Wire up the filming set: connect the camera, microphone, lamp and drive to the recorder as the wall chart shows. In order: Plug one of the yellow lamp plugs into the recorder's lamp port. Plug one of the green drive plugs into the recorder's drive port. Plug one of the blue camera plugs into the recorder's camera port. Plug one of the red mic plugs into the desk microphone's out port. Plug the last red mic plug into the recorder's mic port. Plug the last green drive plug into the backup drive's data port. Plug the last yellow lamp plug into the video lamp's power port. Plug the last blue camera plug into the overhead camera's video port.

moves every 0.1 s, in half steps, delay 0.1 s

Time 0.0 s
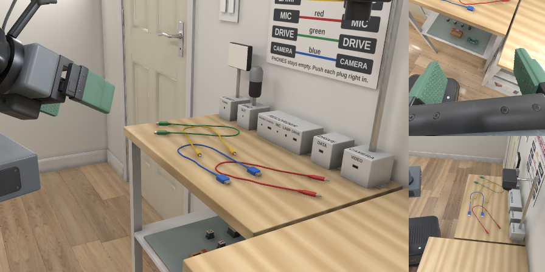C520 R460540385555550567583479448094e396467412

hold
B505500497
B518500491
B534499483
B544499477
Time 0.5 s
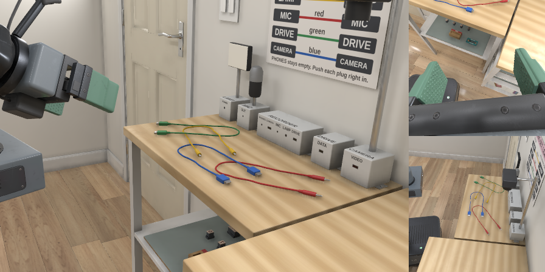C520 R463540387556550566582479446094e398467414

B545499477
B537499482
B522500489
hold
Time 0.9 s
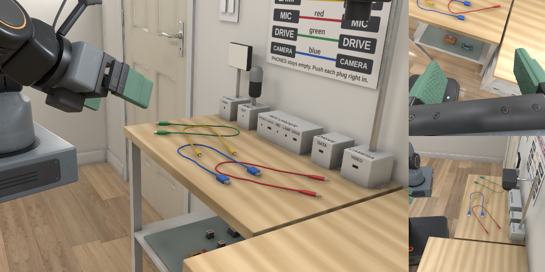C520 R473540394560550562578479441094e410467425

hold
hold
hold
hold
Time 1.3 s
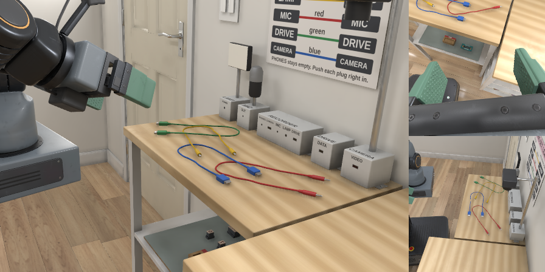C520 R473540394560550562578479441094e412467426

hold
R505504517501494502460
R512510539501486502460
R514516555499476503460
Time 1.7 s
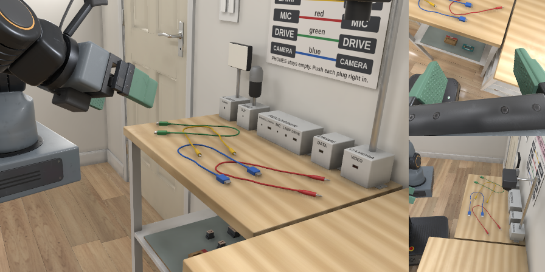C520 R474541397558550564580480444094e412467426

R514518561494468502500
R513516557492464501460
R512514549489464500460
R509512542487464499460
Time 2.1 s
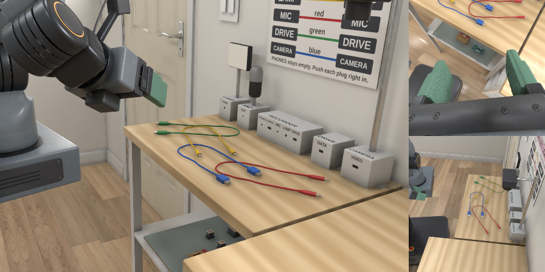C520 R477544409541554573591479465070e415467428

R508512540487464499464
R507512538488464498500
R508512536490464498500
R508512536490464498500
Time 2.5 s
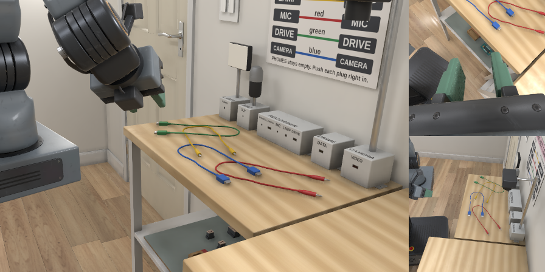C520 R479547417521561576597476492034e419467429

R508510536488464496500
R506510536490464496500
R506510536490464498500
R507512534490464498500
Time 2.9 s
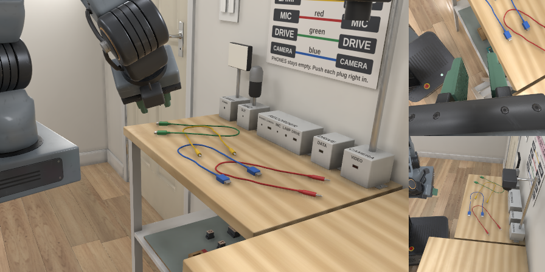C520 R481549425502567575594474521030e423468431

R509512533490464498500
R507510534492464497500
R507510532491464495500
R507510532491464495500
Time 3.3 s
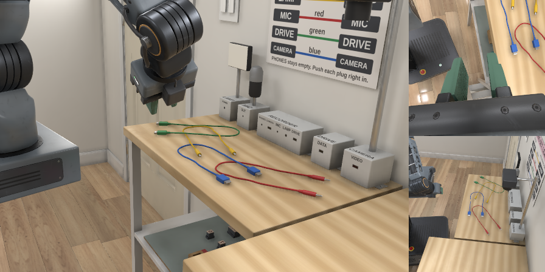C520 R482552432484572568584474547030e428469434

R508510531492464497500
R509510533492464497500
R508512531492464497500
R508510531492464497500
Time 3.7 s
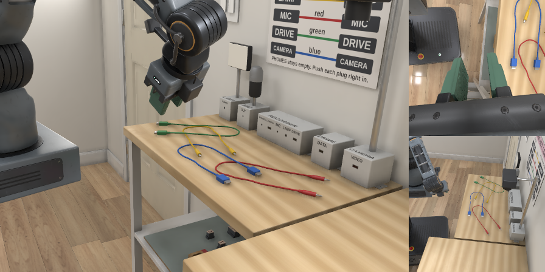C520 R484554439469576557568476569030e432470437

R508510531494462496500
R508510531494462496500
R510512530492464497500
R510510530493464499500
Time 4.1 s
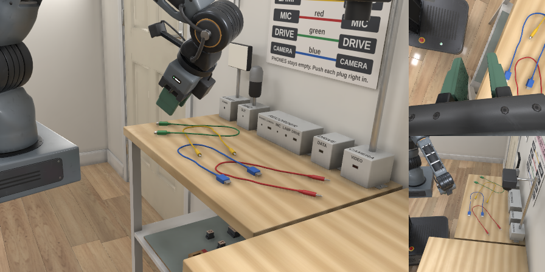C520 R486556446457580542545478587030e436472442

R511510532495464498500
R511510532495462498500
R511510532494462496500
R511510532494464496500
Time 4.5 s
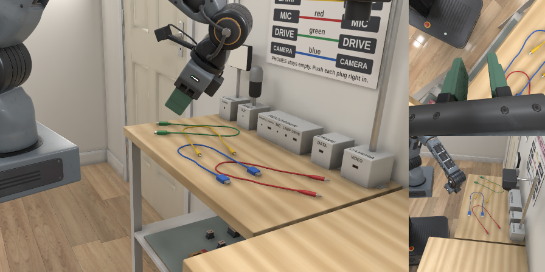C520 R489559453449582525519482597030e441474447

R510510530495464498500
R510510530495462498500
R513512531495462498500
R514510533493464499500
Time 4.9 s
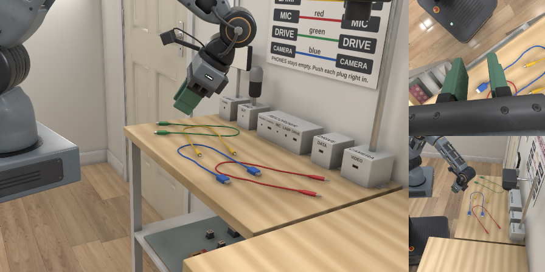C520 R491561459446584507491486599030e444476453

R514510533493464499500
R514510533495462498500
R514510533495462498500
R514512533493464499500
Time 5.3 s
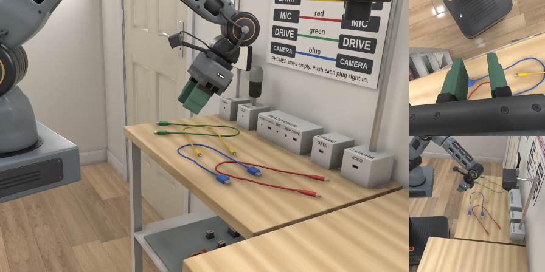C520 R494563466447584488464490593030e447479459

R514512535493464499500
R517512536494462500500
R517510536494462500500
R517510536493464499500
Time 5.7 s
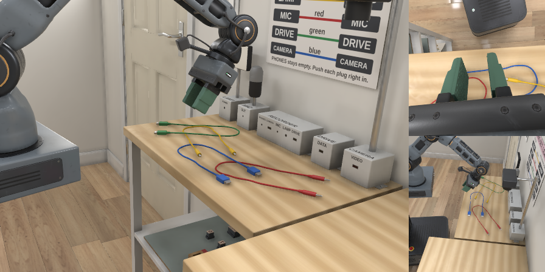C520 R498566474453583470440495580030e449482466

R515510537493464499500
R518510538491464499500
R518512538491464499500
R519512540491462499500
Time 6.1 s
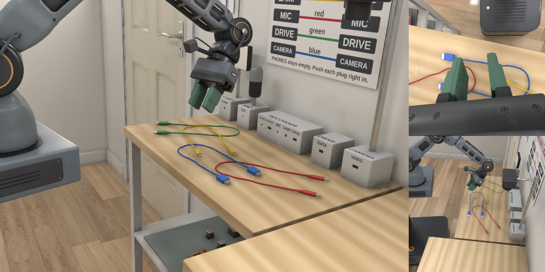C520 R502568482464581454421499561030e451486474

R519512540492462501500
R519510542490464502500
R519510542489464500500
R520512544488464498500
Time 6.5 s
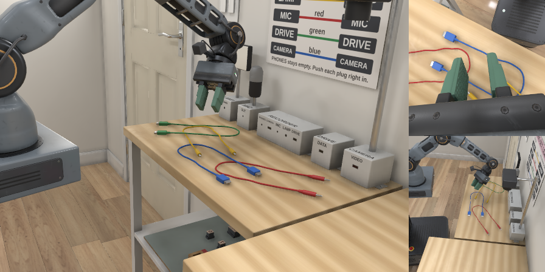C520 R506570491478577440407502537030e452491482

R520512544489464500500
R521512545489464500500
R522512547487464499500
R522514547487464499500
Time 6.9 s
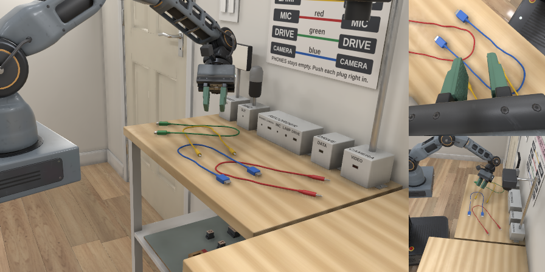C520 R510573500495571430401504510030e451496490

R524518548487464499500
R526528552485466500500
R527542554485468500500
R523556534487478501500
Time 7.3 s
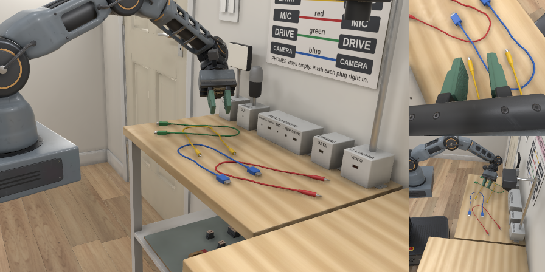C520 R516578511514563424401503484030e451505498

R515558511491488504500
R507544497
R503526497498500501500
hold
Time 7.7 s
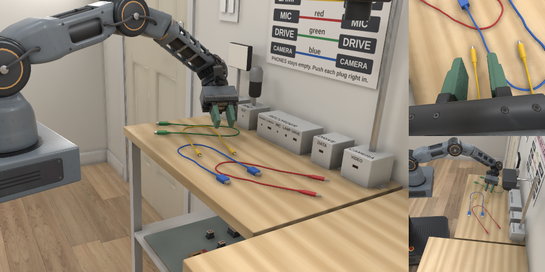C520 R518588514519559422403500476030e453517503

hold
R499500498
hold
hold
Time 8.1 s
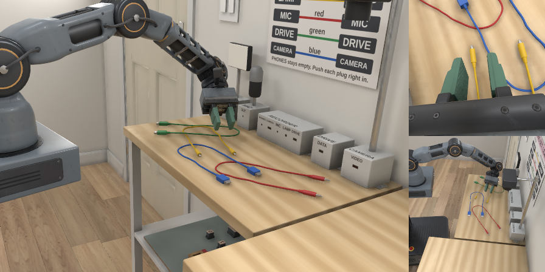C520 R518589514519559422403500476030e454518503

R506510493500500500497
R513520484500498500500
R522534474
R525540470500498500500
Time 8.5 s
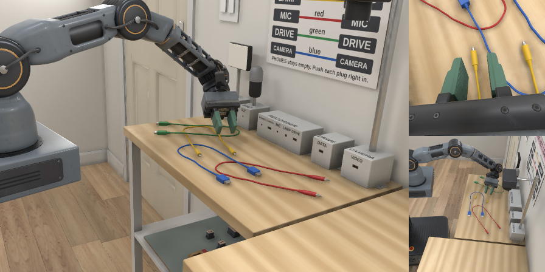C520 R520592511520559422403500476030e455519502

R520542475
R511536480500498500500
R505524487
R502514495
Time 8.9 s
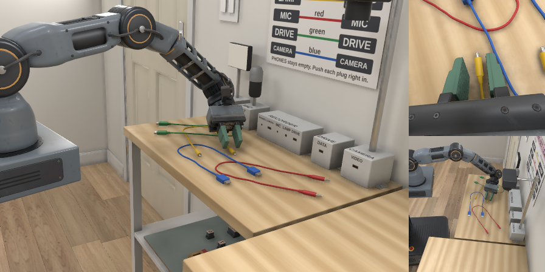C520 R524600506520559422403500475027e458524501

hold
hold
R500500500500500500474
hold
hold
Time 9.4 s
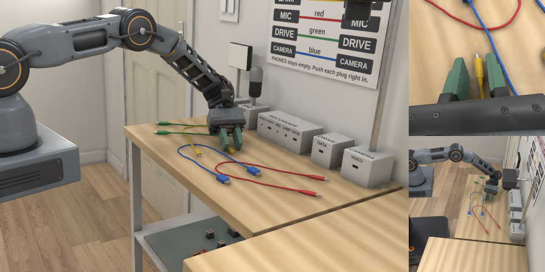C520 R524601506520559422403500475027e458525500

hold
hold
hold
hold
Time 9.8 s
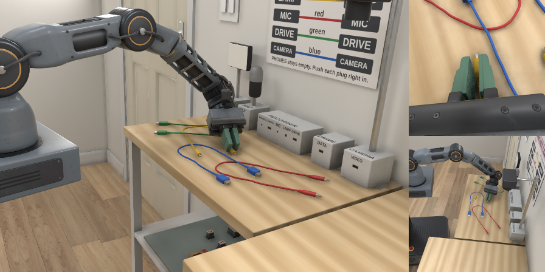C520 R524601506520559422403500475010e458525500

hold
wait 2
R502490499
R502482499500498500500
R502476499505490507500
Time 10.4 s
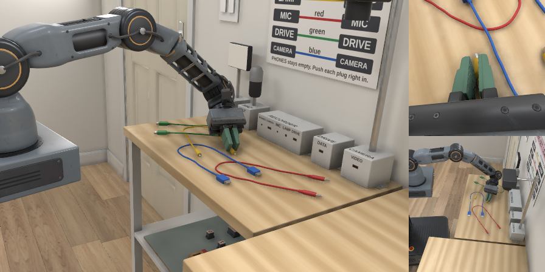C520 R524601506520559422403500475009e458525500

R504474500511480515500
R504478500515474520500
R504484500515472520500
R505488502514472518500
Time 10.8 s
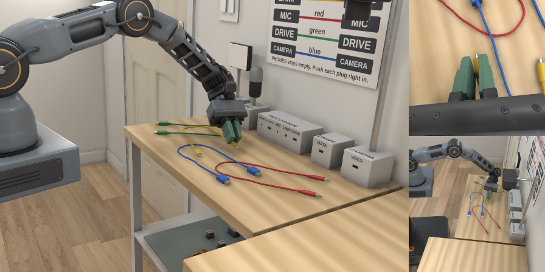C520 R525596506524566429408493462009e457515498

R506488504516470517500
R505488502516468517500
R505488502515468515500
R507488501515468511500
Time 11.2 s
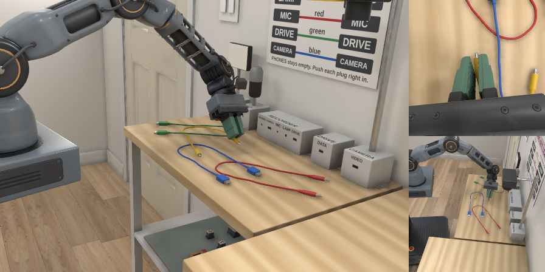C520 R526593506529577443420487442009e455506494

R510488502515468511500
R510488502516468508500
R512488502516466507500
R513488501515464505500
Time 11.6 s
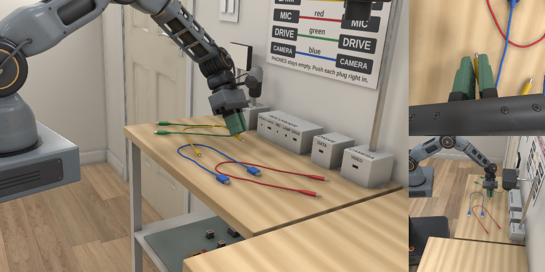C520 R528591507534585460437489423009e453498489

R515490500514466503500
R517492499513466499500
R517494499512464497500
R519494499513464495500
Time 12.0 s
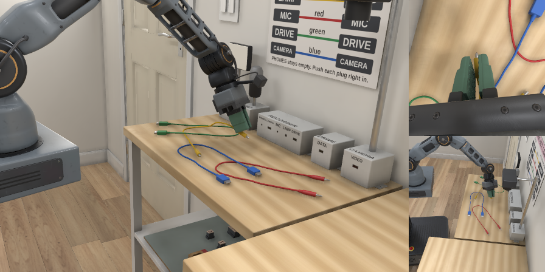C520 R531589507541589479459497409009e452492484

R519496499512464493500
R520498501510464492500
R520500501509466490500
R522500500508466488500
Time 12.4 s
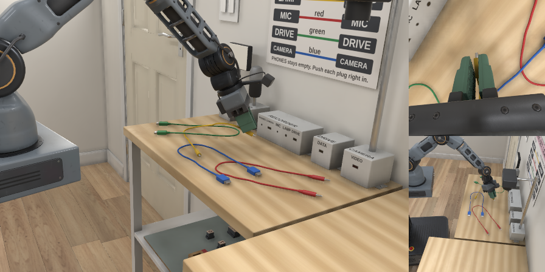C520 R535588507548588498485506401009e452489479

R522498500508466484500
R520500502506466482500
R520502502505468481500
R520502502504470479500
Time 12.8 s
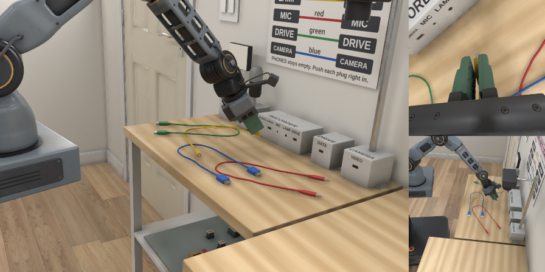C520 R539588507556582516512511401009e454489475

R519504503503470477500
R518504506501470476500
R520506507499474472500
R522508511499476472500
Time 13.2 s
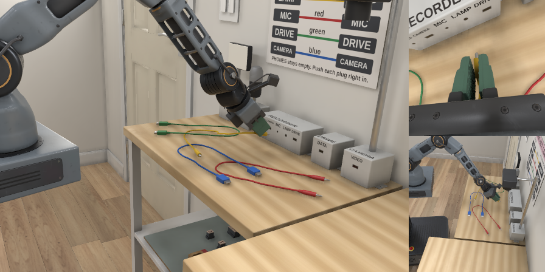C520 R544589508563571531535509407009e457491473

R522512512497478473500
R528514516499484481500
R529518518
R522512512
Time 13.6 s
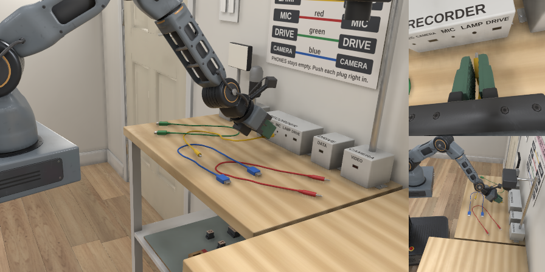C520 R549591511569559540550500414009e461497473

R511504506
hold
hold
hold
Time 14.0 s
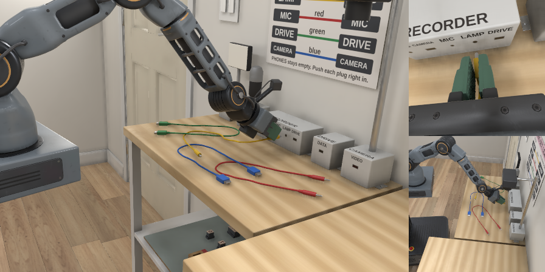C520 R552593512570559541551500414009e463500474

hold
R503500501
R506500504
R509500505
R509500507
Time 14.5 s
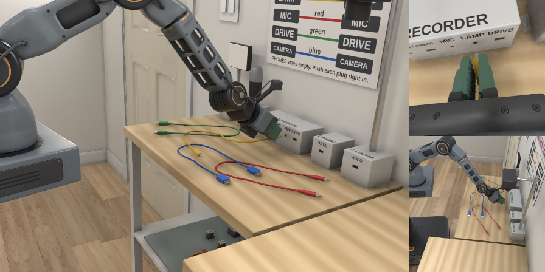C520 R553593513570559541551500414009e463501474

R509500507
R509500505
R509500505
R509500505
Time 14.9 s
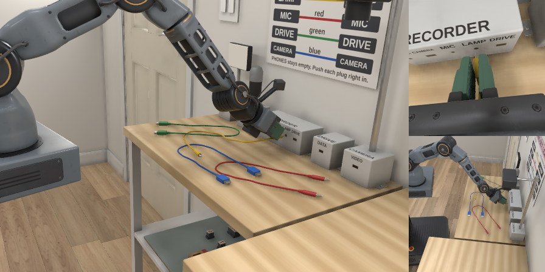C520 R555593514570559541551500414009e463502474

R509500507
R511498506
R511498506
R512500508
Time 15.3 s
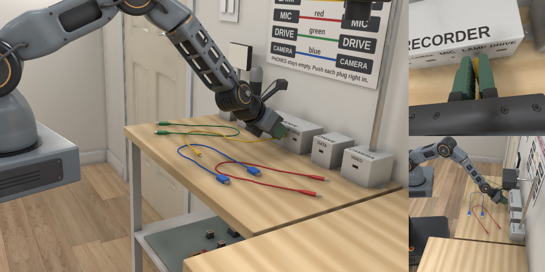C520 R556593515569560541550500414009e464504475

R515498509
R515498511
R517498510
hold
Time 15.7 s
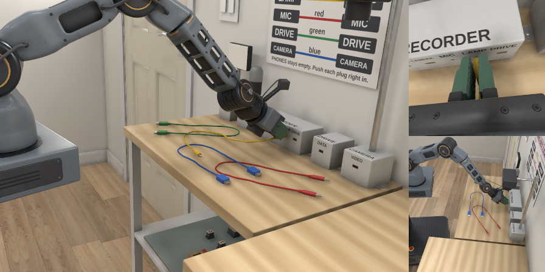C520 R557593515569560540550500414009e464505475

R509498507
hold
hold
R503498503
R498498501
